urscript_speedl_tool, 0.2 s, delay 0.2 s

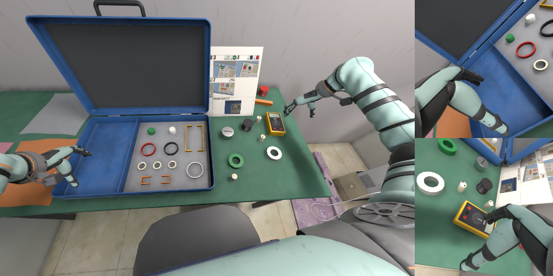R 403 436 401, 24 96 -11, -91 26 31, 81, tips 13 -9 103, 18 87 105, 3 88 105. L -359 405 143, 2 99 -10, 18 -10 -98, 81, tips 13 10 103, 18 -89 104, 3 -89 105. Base. Head -12 49. Camera 1325, 3 85 53, 100 -3 0

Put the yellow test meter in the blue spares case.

speedl(in_tool([-0.015, 0.090, -0.022, -0.42, -0.12, -0.42]), a=5) # right
rq_move(0) # right
set_thumb([0.000, 0.000, 0.000]) # right
set_index([0.000, 0.000, 0.000]) # right
set_middle([0.000, 0.000, 0.000]) # right
speedl(in_tool([0.000, 0.000, 0.000, 0.00, 0.00, 0.00]), a=5) # left
rq_move(0) # left
set_thumb([0.000, 0.000, 0.000]) # left
set_index([0.000, 0.000, 0.000]) # left
set_middle([0.000, 0.000, 0.000]) # left
set_base([0.000, 0.000, 0.00])
set_head([0.00, 0.00])
